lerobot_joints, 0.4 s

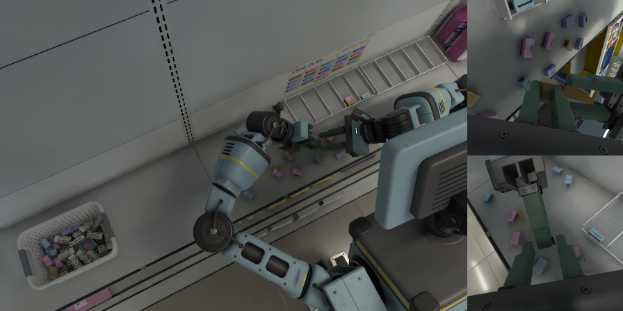R joints 106 26 -68 126 -116 69 -141, 427 55 1094, 37 66 -65, 87 -49 0, 31. L joints 120 43 -91 99 -40 71 20, 439 80 1071, -36 -67 -64, -32 -56 76, 16. Torso joints 427. Base. Camera 177 485 2136, 30 -16 -94, -44 -90 1
{"right_j1.pos": 106.2, "right_j2.pos": 26.0, "right_j3.pos": -68.4, "right_j4.pos": 125.9, "right_j5.pos": -115.6, "right_j6.pos": 69.4, "right_j7.pos": -140.7, "right_grip.pos": 28, "left_j1.pos": 120.3, "left_j2.pos": 43.3, "left_j3.pos": -90.6, "left_j4.pos": 99.4, "left_j5.pos": -39.5, "left_j6.pos": 70.9, "left_j7.pos": 20.1, "left_grip.pos": 14, "t1.pos": 427.4, "forward.pos": 0.0, "left.pos": 0.0, "turn_left.pos": 0.0}

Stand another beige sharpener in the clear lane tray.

{"right_j1.pos": 104.8, "right_j2.pos": 23.2, "right_j3.pos": -70.5, "right_j4.pos": 122.9, "right_j5.pos": -118.9, "right_j6.pos": 68.1, "right_j7.pos": -140.9, "right_grip.pos": 40, "left_j1.pos": 120.4, "left_j2.pos": 43.3, "left_j3.pos": -90.6, "left_j4.pos": 99.5, "left_j5.pos": -39.6, "left_j6.pos": 70.8, "left_j7.pos": 20.1, "left_grip.pos": 11, "t1.pos": 427.4, "forward.pos": 0.0, "left.pos": 0.2, "turn_left.pos": 0.0}
